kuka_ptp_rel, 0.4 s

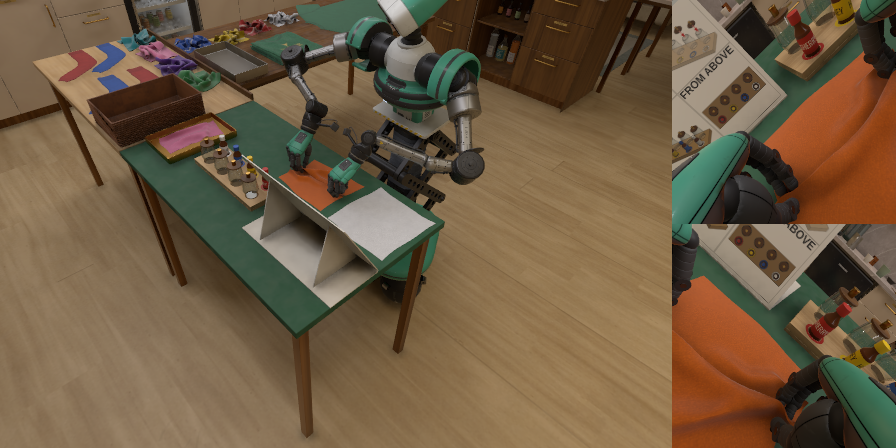R joints 75 48 -87 118 36 -69 70, 486 -87 834, 0 0 -100, 99 16 0, 2, tips 16 40 122, 23 57 124, 6 56 123, -10 40 63, -21 39 57. L joints 42 43 -51 121 25 -79 51, 477 106 834, 1 0 -100, -99 14 -1, 7, tips 15 -35 124, 24 -56 125, 6 -58 125, -10 -40 65, -21 -40 58. Torso joints 232. Base. Camera 1266 962 1792, -49 -53 -69, -75 66 2

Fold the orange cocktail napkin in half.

R: PTP_REL {A1 -0.08, A2 0.62, A3 0.16, A4 1.48, A5 -1.41, A6 -0.29, A7 0.90}
R: GRIP(69.5)
R: SET_thumb({thumb_x -1.6, thumb_y -43.4, thumb_z 3.8})
R: SET_index({index_x 1.5, index_y 36.4, index_z 2.2})
R: SET_middle({middle_x 0.1, middle_y 36.3, middle_z 3.1})
R: SET_ring({ring_x 0.1, ring_y -0.1, ring_z 2.2})
R: SET_little({little_x -0.1, little_y 0.1, little_z 2.3})
L: GRIP(8.6)
